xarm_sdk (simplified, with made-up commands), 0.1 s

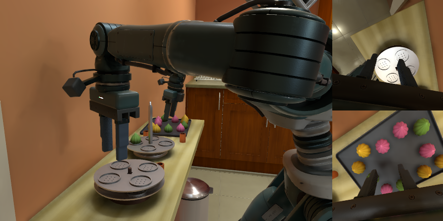R 453 -288 924, 20 -5 -98, -24 -97 0, 46. L 408 358 1004, 2 0 -100, 82 -57 2, 46. Base. Camera 188 800 1188, 24 -95 -21, -97 -25 1
right.set_servo_cartesian([453.4, -287.6, 924.0, -179.9, -11.7, -14.0])
right.set_gripper_position(359)
left.set_servo_cartesian([407.9, 357.8, 1004.0, 179.1, -0.4, 55.2])
left.set_gripper_position(357)
base.move(0.0, 0.0, 0.0)

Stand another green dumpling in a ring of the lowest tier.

right.set_servo_cartesian([452.5, -284.9, 930.1, -179.9, -11.7, -13.5])
